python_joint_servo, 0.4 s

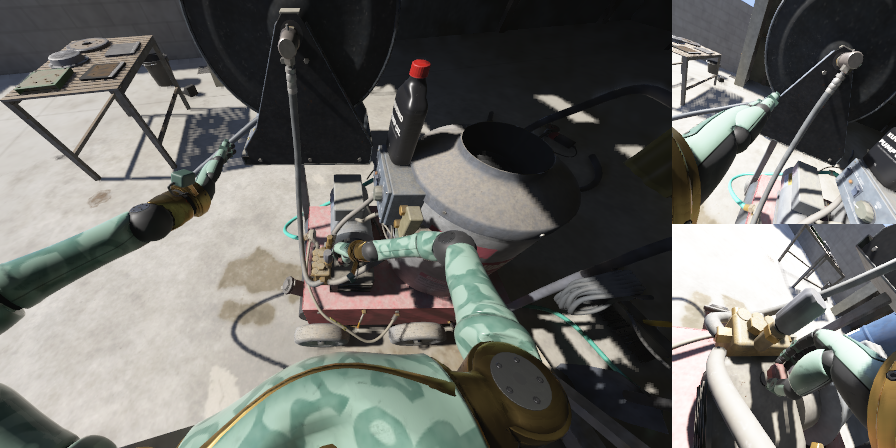R joints 73 30 55 74 31 16 -110, 453 -121 552, -1 0 -100, 86 51 -1, 21, tips 13 22 104, 17 55 105, 4 57 105. L joints 117 48 59 103 28 12 -21, 521 63 932, 25 -91 -34, -97 -26 0, 24, tips 47 -87 62, 22 -120 81, 3 -129 86. Torso joints 520. Head -14 54. Camera 127 -18 1250, 56 -14 -82, -25 -97 0
right.servo_j([1.266, 0.518, 0.966, 1.300, 0.535, 0.282, -1.925])
right.gripper.move(0.021)
right.move_thumb(0.013, 0.022, 0.104)
right.move_index(0.017, 0.055, 0.105)
right.move_middle(0.004, 0.057, 0.105)
left.servo_j([2.050, 0.837, 1.032, 1.806, 0.483, 0.217, -0.369])
left.gripper.move(0.024)
left.move_thumb(0.047, -0.087, 0.062)
left.move_index(0.022, -0.120, 0.081)
left.move_middle(0.003, -0.129, 0.086)
torso.move(0.520)
head.move(-0.249, 0.950)

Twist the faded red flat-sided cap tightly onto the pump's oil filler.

right.servo_j([1.229, 0.496, 0.975, 1.245, 0.519, 0.261, -1.919])
right.gripper.move(0.006)
right.move_thumb(0.014, 0.035, 0.101)
right.move_index(0.017, 0.047, 0.103)
right.move_middle(0.003, 0.052, 0.104)
left.move_thumb(0.048, -0.087, 0.063)
left.move_middle(0.004, -0.128, 0.087)
